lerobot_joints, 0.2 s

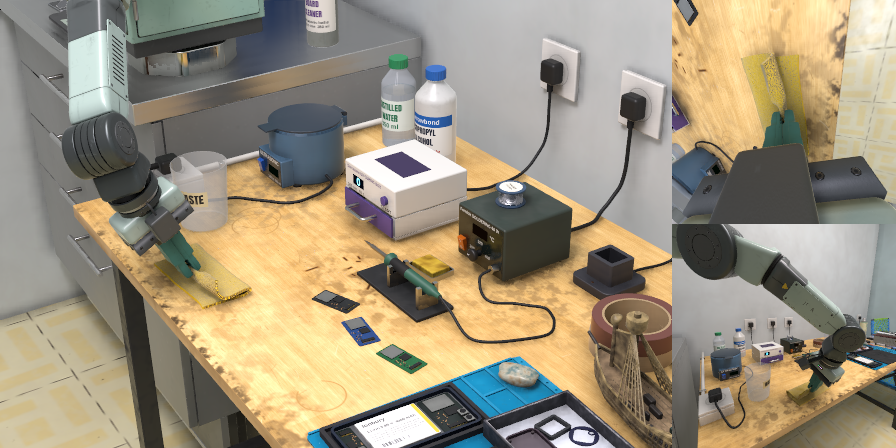R joints 33 100 16 29 6 65 -41, 554 -247 33, 1 43 -90, 7 -90 -42, 4. Camera 1819 -719 794, -77 43 -47, 51 86 -4
{"j1.pos": 33.5, "j2.pos": 99.9, "j3.pos": 16.1, "j4.pos": 28.6, "j5.pos": 5.7, "j6.pos": 65.4, "j7.pos": -41.4, "grip.pos": 4}

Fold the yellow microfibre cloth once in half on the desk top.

{"j1.pos": 33.5, "j2.pos": 99.8, "j3.pos": 16.1, "j4.pos": 28.7, "j5.pos": 5.7, "j6.pos": 65.3, "j7.pos": -41.4, "grip.pos": 17}
